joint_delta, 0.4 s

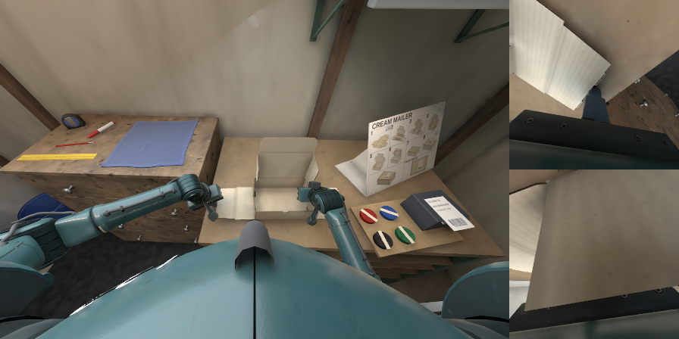R joints -1 8 -10 103 0 -58 15, 499 -207 29, 68 2 -73, 1 100 3, 2. L joints 39 41 -71 102 39 -67 81, 447 159 16, 30 -11 -95, -33 92 -21, 0. Torso joints 480. Base. Head 0 49. Camera 107 1 605, 66 0 -75, 0 -100 0

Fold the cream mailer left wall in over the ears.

R493499500496500519502498 L498505508506514513498502 B500500500
